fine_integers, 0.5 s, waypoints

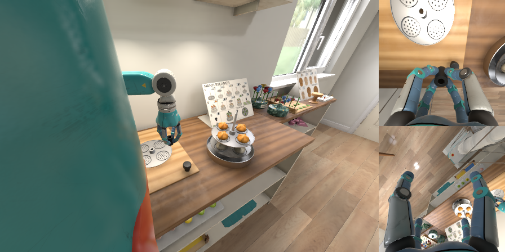R 412 -73 550, 0 0 -100, 0 100 0, 126, tips 0 -73 123, 72 0 123, 0 72 123, -72 0 123. L 250 450 169, 0 0 -100, 74 68 0, 19, tips 0 16 123, 18 0 124, 0 -16 124, -14 0 123. Base. Head 60 32. Camera 121 78 471, 42 74 -53, 87 -50 0
41218,-7334,55017,5,-31396,-8,12610,0,-7257,12321,7237,0,12328,0,7239,12327,-7238,0,12328,25036,45034,16925,-12650,-28725,-35,1878,0,1593,12336,1766,0,12383,0,-1625,12371,-1443,0,12300,0,0,0,10476,5573

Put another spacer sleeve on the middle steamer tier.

41219,-7348,55013,5,-31383,-6,12610,0,-7253,12323,7235,0,12329,0,7235,12329,-7235,0,12329,35758,45522,21850,-13783,-28169,-124,381,0,951,12049,677,0,11893,100,-540,11884,-745,0,11901,2,6,3,10456,5575
